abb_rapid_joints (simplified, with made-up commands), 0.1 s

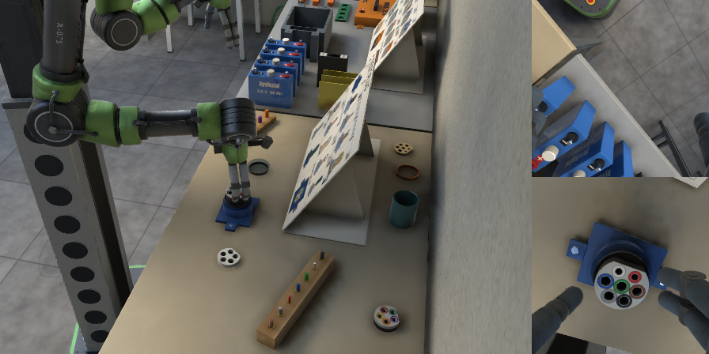R joints -1 -23 113 39 -95 84, 301 -149 934, 1 -1 -100, 15 -99 1, 66, tips 0 -42 145, 12 41 147, -12 41 147. L joints 31 -16 126 -42 -105 -104, 272 420 1042, 0 0 -100, -51 86 0, 126, tips 0 75 145, 12 -74 147, -12 -74 147. Torso joints 813. Base. Camera 303 -1180 1802, 5 77 -64, 100 -7 0
T_ROB_R: MoveAbsJ [-1.2,-23.1,113.3,39.0,-94.6,83.9], v10, fine, tool0;
T_ROB_R: g_MoveTo 65.5;
T_ROB_R: Set_thumb [0.0,-42.0,145.3];
T_ROB_R: Set_index [11.5,40.5,146.8];
T_ROB_R: Set_middle [-11.5,40.8,146.7];
T_ROB_L: MoveAbsJ [31.4,-16.2,126.2,-41.6,-104.6,-103.9], v10, fine, tool0;
T_ROB_L: g_MoveTo 126.1;
T_ROB_L: Set_thumb [0.0,75.2,145.4];
T_ROB_L: Set_index [11.5,-74.1,146.5];
T_ROB_L: Set_middle [-11.5,-74.1,146.5];
Set_torso [813.0];
Set_base [0.0,0.0,0.0];

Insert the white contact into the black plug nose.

T_ROB_R: MoveAbsJ [1.1,-22.4,113.5,38.9,-96.1,83.4], v100, fine, tool0;
T_ROB_R: g_MoveTo 60.8;
T_ROB_R: Set_thumb [0.0,-38.0,145.3];
T_ROB_R: Set_index [11.5,36.5,146.8];
T_ROB_R: Set_middle [-11.5,36.8,146.7];
Set_base [0.1,0.0,0.0];
